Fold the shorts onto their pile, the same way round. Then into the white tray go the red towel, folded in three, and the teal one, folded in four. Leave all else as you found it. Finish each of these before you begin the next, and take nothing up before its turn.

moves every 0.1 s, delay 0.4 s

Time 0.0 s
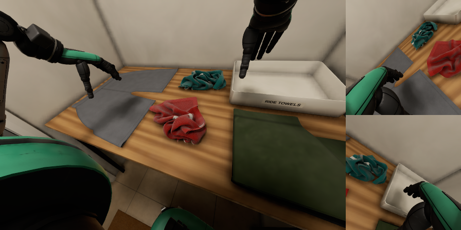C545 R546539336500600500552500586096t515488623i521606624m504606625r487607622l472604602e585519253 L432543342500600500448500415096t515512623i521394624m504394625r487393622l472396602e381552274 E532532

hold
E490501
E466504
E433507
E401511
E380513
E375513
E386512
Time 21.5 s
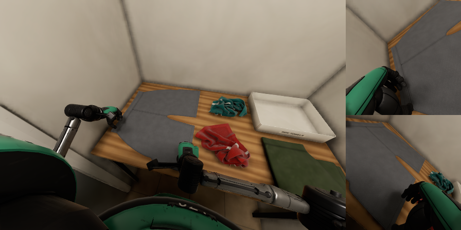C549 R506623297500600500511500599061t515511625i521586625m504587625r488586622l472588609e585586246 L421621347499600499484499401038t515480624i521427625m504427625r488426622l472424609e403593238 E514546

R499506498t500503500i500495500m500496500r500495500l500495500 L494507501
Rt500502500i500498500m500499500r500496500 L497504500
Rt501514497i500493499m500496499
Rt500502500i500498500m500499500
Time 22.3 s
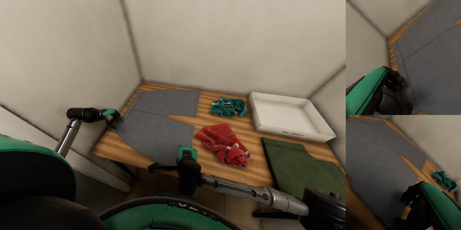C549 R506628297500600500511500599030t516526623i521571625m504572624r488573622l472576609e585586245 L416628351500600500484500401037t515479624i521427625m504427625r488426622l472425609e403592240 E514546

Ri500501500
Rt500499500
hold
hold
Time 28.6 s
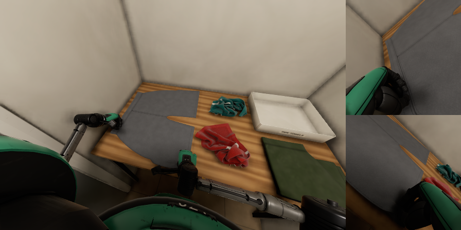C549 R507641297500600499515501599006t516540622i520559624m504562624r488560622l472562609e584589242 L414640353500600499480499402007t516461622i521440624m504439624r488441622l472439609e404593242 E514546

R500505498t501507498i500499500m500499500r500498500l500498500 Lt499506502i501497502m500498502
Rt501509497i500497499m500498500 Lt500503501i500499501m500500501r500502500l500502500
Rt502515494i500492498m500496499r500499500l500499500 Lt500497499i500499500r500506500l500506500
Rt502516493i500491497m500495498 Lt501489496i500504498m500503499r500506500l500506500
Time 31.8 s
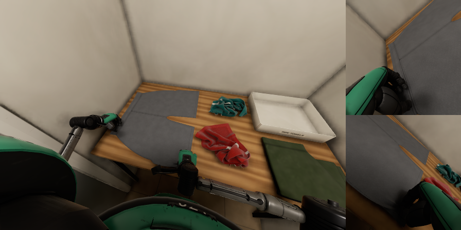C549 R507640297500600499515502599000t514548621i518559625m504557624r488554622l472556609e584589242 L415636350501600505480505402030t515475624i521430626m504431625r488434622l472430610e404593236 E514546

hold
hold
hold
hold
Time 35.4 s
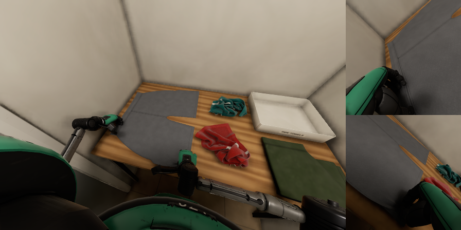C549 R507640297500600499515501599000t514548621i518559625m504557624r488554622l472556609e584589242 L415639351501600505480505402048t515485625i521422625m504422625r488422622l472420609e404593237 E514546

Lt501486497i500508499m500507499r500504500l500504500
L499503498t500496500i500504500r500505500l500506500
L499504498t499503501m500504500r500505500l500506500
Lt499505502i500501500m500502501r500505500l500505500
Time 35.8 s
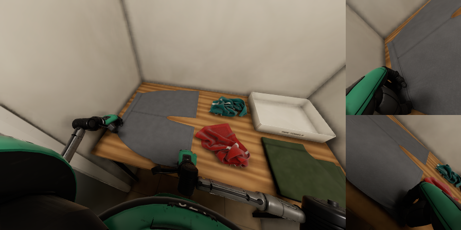C549 R507640297500600499515501599000t514548621i518559625m504557624r488554622l472556609e584589242 L415640351501600505480505402028t516471622i521430625m504426624r488427622l473425609e404593237 E514546

L500505497t499505502r500504500
Lt499505502i500500501l500502500
Lr500502500l500502500
L499506497t499505501m500502500r500502500
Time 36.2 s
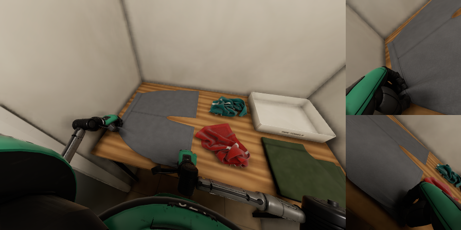C549 R507640297500600499515501599000t514548621i518559625m504557624r488554622l472556609e584589242 L415640351501600506480506402017t516465622i521434625m504431624r488433622l473432609e405593236 E514546

L499506497t499506501i500499500m500501500r500501500
Lt499508501i500497500m500499500r500496500l500496500
L499505497t499510502i500495500m500497500r500491500l500492500
Lt499510502i500494501m500496501r500491500l500491500
Lt499511502i500495501
Lt499512502i500496500m501498500
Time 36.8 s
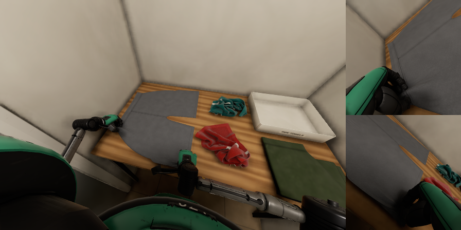C549 R507640297500600499515501599000t514548621i518559625m504557624r488554622l472556609e584589242 L415640351501600506480506402019t516467623i521434625m504432625r488438622l473435609e405593237 E514546

Lt500512502i500497500
Lt500511502
Lt500501501i500502500m500501500r500505500l500505500
L499506496t501493499i500505499m500502500r500506500l500506500
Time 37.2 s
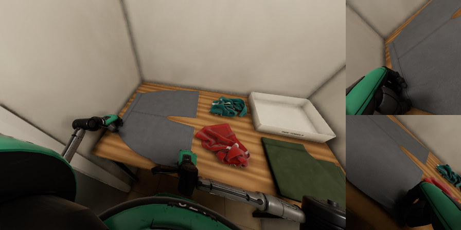C549 R507640297500600499515501599000t514548621i518559625m504557624r488554622l472556609e584589242 L415640351501600506480506402028t515472623i521429626m504428625r488428622l473426609e405593237 E514546

Lt501487497i500508498m500504499
L499505498t501488497i500507499m500504499
Lt501485496i500508499m500505499r500501500l500501500
Lm500504499r500502500l500502500
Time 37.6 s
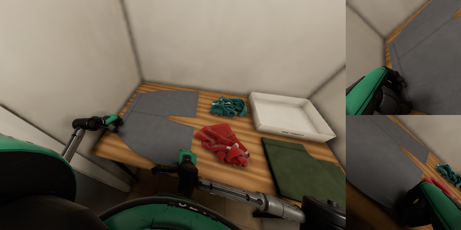C549 R507640297500600499515501599000t514548621i518559625m504557624r488554622l472556609e584589242 L415639351501600506480506402033t515475624i521427626m504428625r488429622l472427609e404593237 E514546

L500504497t500495499m500503500r500503500l500503500
Lt500502501i500502499r500503500l500503500
L499505497t499505502i500501500r500503500l500503500
Lt499506502i500500501
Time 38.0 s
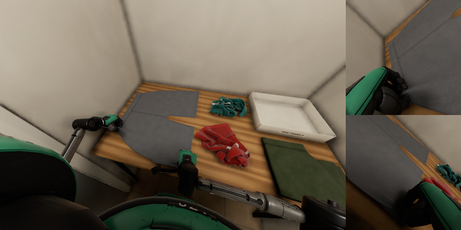C549 R507640297500600499515502599000t514548621i518559625m504557624r488554622l472556609e584589242 L415640351501600506480506402014t516462621i521435624m504432624r488434622l472432609e405593236 E514546

Lt499506502i500499501m500500501
Lt499505502l500501500
L499506497t500505502
Lt500506501i500498500r500498500l500498500
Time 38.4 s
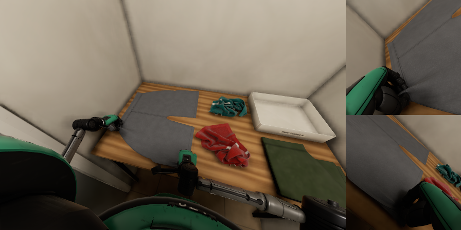C549 R507640297500600499515501599000t514548621i518559625m504557624r488554622l472556609e584589242 L415640351501600506480506402010t516460621i521437624m504434624r488437622l472435609e405593236 E514546

Lt499505502r500499500l500499500
Lt500500501i500501500r500501500l500501500
L499505497t500494499i500504500m500502500
Lt501489496i499507498m500504499r500502500
Lt502483493i499511497m500507498r500502500l500501500
hold
L499505497t502480490i500515495m500507497
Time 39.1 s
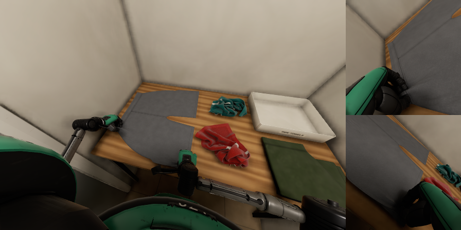C549 R507640297500600499515501599000t514548621i518559625m504557624r488554622l472556609e584589242 L415640351501600506480506402014t516464623i521436624m504434625r488437622l472436609e405593236 E514546

Lt503476488i500517494m500508497l500501500
Lt503475486i499519493m500509497r500501500
Lt503474485i499520492m500509497r500502500l500501500
Lt503474485i499521492m500510497l500502500
L499506498t503473484r500502499
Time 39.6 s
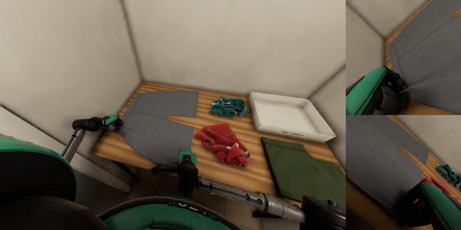C549 R507640297500600499515501599000t514548621i518559625m504557624r488554622l472556609e584589242 L415640351501600506480507402003t517455620i521438625m504437624r488440622l472438609e405593236 E514546

Lm500510496r500502499
L500506497i498522492m500510496r500502500l501501500
Lt502472484i498522491
L500505497i497522491m501511496r500502500l500501500
Lt501471483l500501500
Ll500501500
Lt502471483i496523491r500501500l500501500
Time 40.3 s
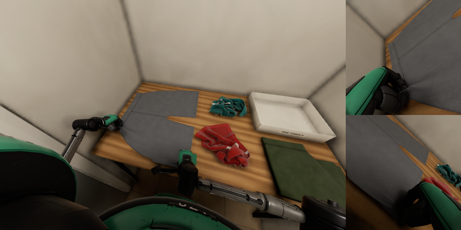C549 R507640297500600499515501599000t514548621i518559625m504557624r488554622l472556609e584589242 L415640351501600507480507402001t518455621i523439625m504438624r488442622l472440609e405593236 E514546

hold
Li499524490r500501500l500501500
Lt503472483m501510496r500501500
hold
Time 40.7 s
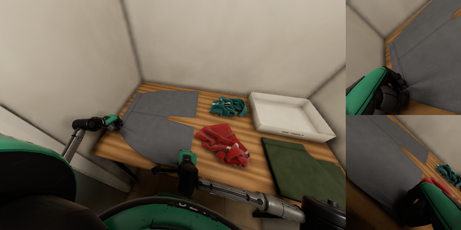C549 R507640297500600499515501599000t514548621i518559625m504557624r488554622l472556609e584589242 L415640351501600506480507402000t518454621i522438625m504439625r488443622l473442609e405593236 E514546

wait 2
R499498499 L498503497
R499494499 L498500497i504524490
R499490499 L498496497
R500486498 L498491496500499500500
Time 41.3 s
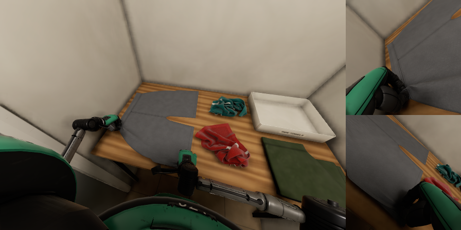C549 R507640297500600499515501599000t514548621i518559625m504557624r488554622l472556609e584589242 L415640351501600506480507402000t518453621i516438625m504441624r488445622l472443609e405593236 E514546

R500482498 L498487495
R499480498 L499485495
R499479498 L499485495
R499480498e501493512 L499485495
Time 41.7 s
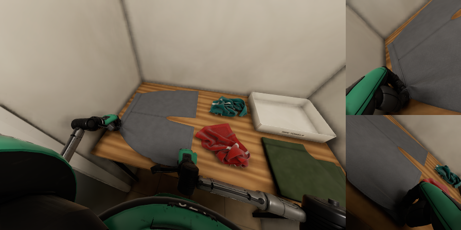C549 R507637297500600498515502599000t514548621i518559625m504557624r488554622l472556609e584588242 L415638350501600506480506402000t518453621i516438625m504441624r488445622l472443609e404593236 E514546

R499480498 L499486495
R499479498 L498487495
R500479497499500500500 L499487494
R499480497 L499487494
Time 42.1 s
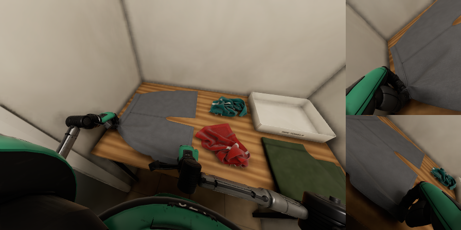C549 R507628297500600499515502599000t514548621i518559625m504557624r488554622l472556609e584587243 L415632349501600506480506402000t518453621i516438625m504441624r488445622l472443609e403592235 E514546

R499480497 L499488494
R499479498 L499488494
R499479498 L499488494
R499480497499500499500e499492512 L499488494
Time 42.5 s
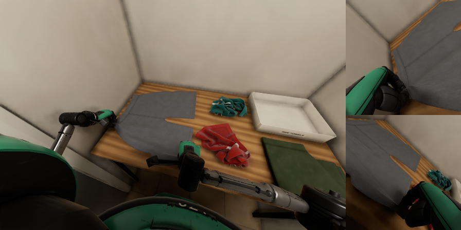C549 R507618296499600498515502599000t514548621i518559625m504557624r488554622l472556609e584586247 L414625347501600506480506402000t518453621i516438625m504441624r488445622l472443609e402591233 E514546

R499479497 L499488493
R499479498 L499488493
R499480497 L500488494
R499479498 L500488494
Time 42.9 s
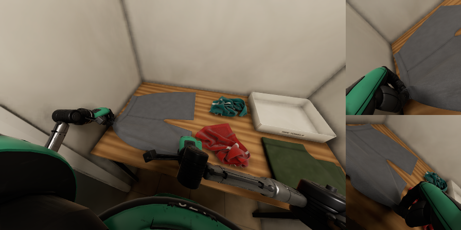C549 R507609296499600497515503599000t514548621i518559625m504557624r488554622l472556609e582585250 L414620345501600506480506402000t518453621i516438625m504441624r488445622l472443609e401590232 E514546

R500479498499500500500e499491512 L499487494
R499479498e504482518 L499488493
R499479498e510469525 L499488494
R499479498499500499500e513462527 L499488494
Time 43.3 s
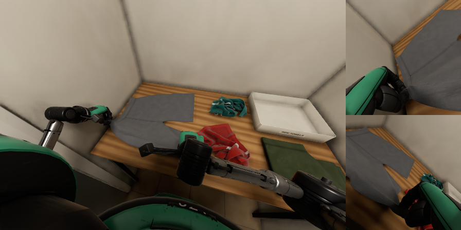C549 R507600296500600497515503599000t514548621i518559625m504557624r488554622l472556609e580583254 L414614343501600506480506402000t518453621i516438625m504441624r488445622l472443609e400590232 E514546

R501480498e513462523 L500487494
R501479498e511465518 L499487494
R501479497499501499500e510468513 L499487494
R501479497498500499500e509470510 L499488493
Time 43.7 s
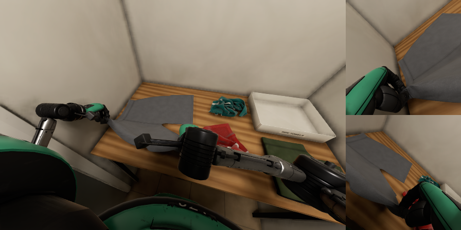C549 R506590296499600496514504599000t514548621i518559625m504557624r488554622l472556609e580576262 L413609341501600506480506402000t518453621i516438625m504441624r488445622l472443609e399589231 E514546

R501479498e509472508 L499488493
R501479498e508475506 L500488494
R500481498499501499500e507477505 L500489495
R500484498e507481503 L500491495
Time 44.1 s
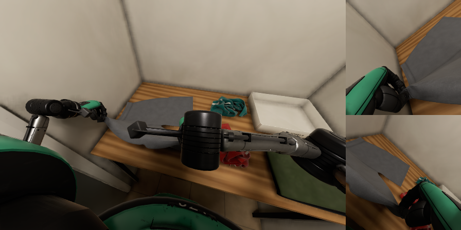C549 R506581296498600495514505599000t514548621i518559625m504557624r488554622l472556609e582561271 L413603340501600506480506402000t518453621i516438625m504441624r488445622l472443609e398588231 E514546

R500488498e508485500 L499493495
R501491498e509488498 L499495496
Re509494497 L500498497
hold
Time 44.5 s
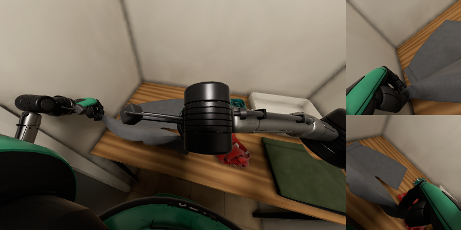C549 R506572296499600494514506599000t514548621i518559625m504557624r488554622l472556609e582550276 L413598338501600506480506402000t518453621i516438625m504441624r488445622l472443609e397588232 E514546

hold
hold
R499500497
hold
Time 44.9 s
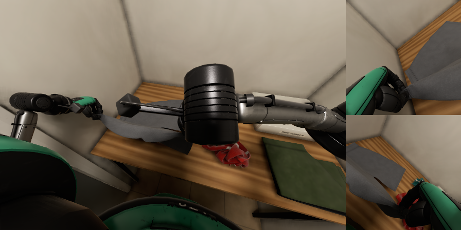C549 R506569296499600494515507599000t514548621i518559625m504557624r488554622l472556609e582544277 L413596337501600506480506402000t518453621i516438625m504441624r488445622l472443609e397587232 E514546

hold
hold
hold
hold
